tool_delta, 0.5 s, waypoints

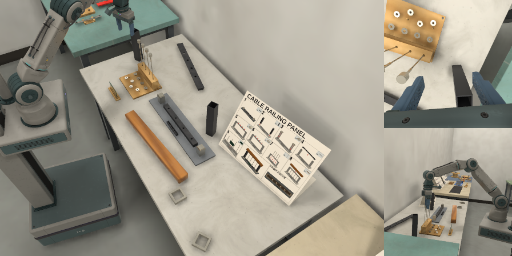R -347 962 1454, -1 100 0, -82 -1 58, 75. Base. Camera 1220, 0 77 63, 100 0 0

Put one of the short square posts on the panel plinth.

R413536531501499490497
